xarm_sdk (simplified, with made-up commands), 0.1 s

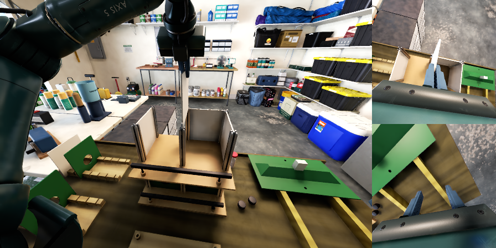R 503 -497 155, 0 0 -100, -20 -98 0, 57. L 508 170 509, 57 12 -81, 21 -98 0, 3. Base. Head 19 31. Camera 114 30 569, 81 28 -51, 33 -94 0
right.set_servo_cartesian([502.7, -496.6, 155.3, 180.0, 0.1, -11.5])
right.set_gripper_position(440)
left.set_servo_cartesian([508.2, 170.1, 509.2, 179.9, -35.8, 12.0])
left.set_gripper_position(25)
base.move(0.0, 0.0, 0.0)
head.move(19.3, 30.6)

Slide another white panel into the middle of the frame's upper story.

right.set_servo_cartesian([502.7, -496.4, 155.5, 180.0, 0.1, -11.5])
left.set_servo_cartesian([508.2, 170.0, 501.5, 179.9, -35.7, 12.0])
left.set_gripper_position(0)
